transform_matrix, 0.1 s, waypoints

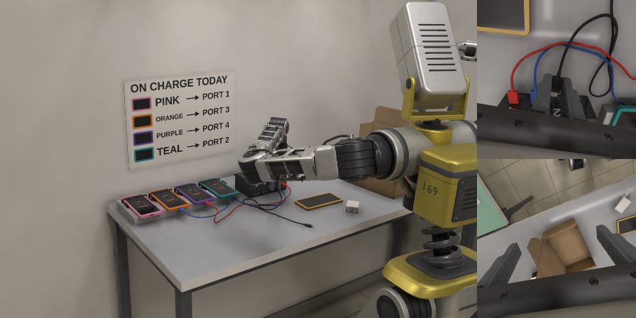R 290 -281 1139, 0 0 -100, 0 100 0, 110. L 524 161 873, 0 1 -100, 3 100 1, 15. Base. Camera -833 935 1518, 85 -40 -33, -42 -91 2
right matrix: -1.000 0.000 0.001 0.290 0.000 1.000 0.001 -0.281 -0.001 0.001 -1.000 1.139; gripper: 0.110
left matrix: -1.000 0.027 0.002 0.524 0.027 1.000 0.006 0.161 -0.002 0.006 -1.000 0.873; gripper: 0.015
base: 0.000 0.000 0.000

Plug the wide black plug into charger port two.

right matrix: -1.000 0.000 0.001 0.290 0.000 1.000 0.000 -0.281 -0.001 0.000 -1.000 1.139
left matrix: -0.990 -0.143 -0.001 0.537 -0.143 0.990 0.002 0.164 0.001 0.003 -1.000 0.860; gripper: 0.000
